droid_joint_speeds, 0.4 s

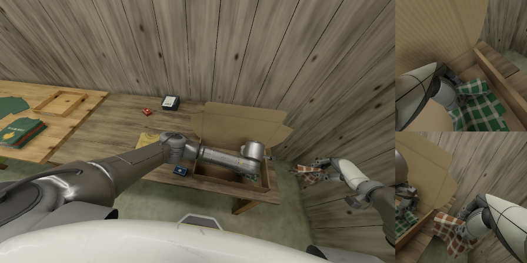R joints -47 88 -3 129 -31 -23 115, 406 -434 212, 31 14 -94, 95 -2 31, 2, tips 17 40 134, 25 59 136, 6 58 135, -12 56 132. L joints 54 -1 -86 79 27 -78 100, 499 -220 28, -22 -9 -97, -98 2 22, 13, tips 16 -36 134, 25 -65 136, 6 -65 135, -11 -65 132. Torso joints 839. Base. Head 9 52. Camera 128 7 731, 61 10 -78, 15 -99 0

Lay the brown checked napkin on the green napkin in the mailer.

[0.00, 0.00, 0.00, 0.00, 0.00, 0.00, 0.00, 1.00, 0.000, 0.000, 0.000, 0.000, 0.000, 0.000, 0.000, 0.000, 0.000, 0.000, 0.000, 0.000, 0.06, 0.00, -0.13, 0.02, -0.09, -0.01, 0.14, 0.80, -0.001, 0.006, 0.000, 0.000, -0.007, 0.000, 0.000, -0.007, 0.000, 0.000, -0.005, 0.000, 0.000, 0.000, 0.000, 0.000, 0.00, 0.00]
